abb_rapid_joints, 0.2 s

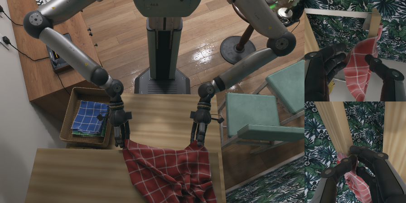R joints 96 48 -120 110 -13 -46 -52, 702 -188 1120, 86 12 -49, -50 13 -85, 0, tips 0 -6 146, 23 -1 144, 0 11 149, -23 -5 145. L joints 76 42 -124 104 45 -49 -106, 689 141 1085, 96 -18 -21, 21 -4 98, 38, tips 0 29 145, 23 -27 146, 0 -27 146, -23 -27 146. Torso joints 881. Base. Camera 871 -33 2008, -38 -3 -93, -2 100 -3
T_ROB_R: MoveAbsJ [95.8,48.5,-119.7,110.0,-13.3,-46.4,-52.2], vmax, fine, tool0;
T_ROB_R: g_MoveTo 0.0;
T_ROB_R: Set_thumb [0.0,-5.8,145.6];
T_ROB_R: Set_index [23.0,-1.4,144.1];
T_ROB_R: Set_middle [0.0,10.9,148.8];
T_ROB_R: Set_ring [-23.0,-5.2,144.6];
T_ROB_L: MoveAbsJ [76.2,41.6,-124.2,104.1,44.7,-48.7,-106.5], vmax, fine, tool0;
T_ROB_L: g_MoveTo 37.8;
T_ROB_L: Set_thumb [0.0,28.9,144.7];
T_ROB_L: Set_index [23.0,-26.8,146.3];
T_ROB_L: Set_middle [0.0,-26.6,146.4];
T_ROB_L: Set_ring [-23.0,-27.1,146.2];
Set_torso [881.5];
Set_base [0.0,0.0,0.0];

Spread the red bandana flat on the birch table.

T_ROB_R: Set_thumb [0.0,7.0,139.4];
T_ROB_R: Set_index [23.0,-1.3,144.7];
T_ROB_R: Set_middle [0.0,-1.6,144.3];
T_ROB_R: Set_ring [-23.0,-5.6,144.5];
T_ROB_L: MoveAbsJ [75.7,41.1,-124.3,103.9,45.5,-48.9,-106.9], vmax, fine, tool0;
T_ROB_L: g_MoveTo 29.7;
T_ROB_L: Set_thumb [0.0,24.5,144.7];
T_ROB_L: Set_index [23.0,-22.9,146.3];
T_ROB_L: Set_middle [0.0,-21.7,146.4];
T_ROB_L: Set_ring [-23.0,-23.2,146.2];
